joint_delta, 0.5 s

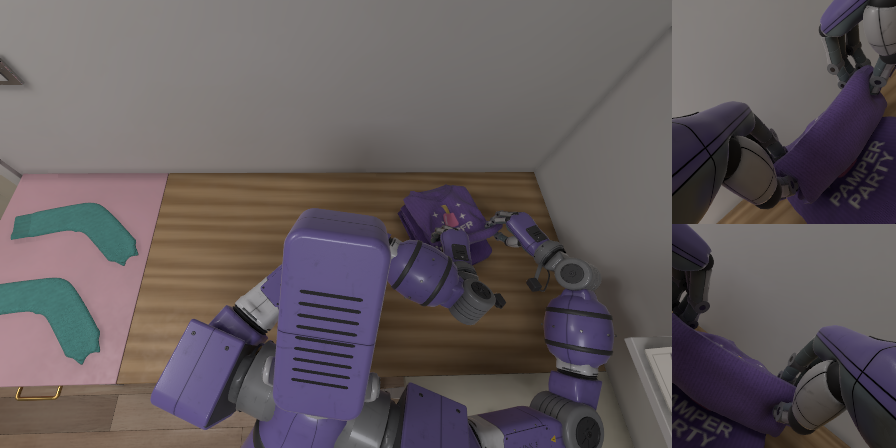R joints 89 62 -38 86 111 -51 -37, 628 -273 131, 31 39 -87, 64 58 49, 5, tips 12 38 123, 22 58 125, 4 58 126, -12 51 122. L joints 132 -17 -94 82 38 -114 101, 537 -162 132, 40 23 -89, -87 -22 -45, 4, tips 17 -39 123, 20 -59 125, 4 -57 125, -12 -53 122. Torso joints 282. Base. Camera 107 -13 903, 43 15 -89, 37 -93 3

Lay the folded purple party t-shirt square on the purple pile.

R444524517512529517463495t505519492i498487495m500492496r500500500 L477476476497497497535496t499494498i500506498m500503498r500500500 B500500500
